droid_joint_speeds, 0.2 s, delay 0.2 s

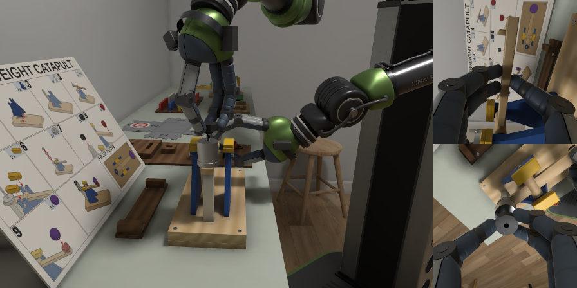R joints -26 19 81 -7 -62 -170, 603 17 950, 0 0 -100, -96 -29 1, 18, tips 0 -18 145, 12 18 146, -12 17 146. L joints -32 -6 76 15 -23 -19, 508 -84 879, 76 -64 -4, -3 2 -100, 5, tips 0 12 145, 12 -10 147, -12 -10 147. Torso joints 746. Base. Camera 868 399 1069, -56 -77 -31, -81 59 0

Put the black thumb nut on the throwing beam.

[0.00, 0.00, -0.03, 0.00, 0.03, 0.01, 0.98, 0.000, 0.000, 0.000, 0.000, 0.000, 0.000, 0.000, 0.000, 0.000, 0.00, 0.00, 0.00, 0.00, 0.00, 0.00, 1.00, 0.000, 0.000, 0.000, 0.000, 0.000, 0.000, 0.000, 0.000, 0.000, 0.000, 0.000, 0.000, 0.00]
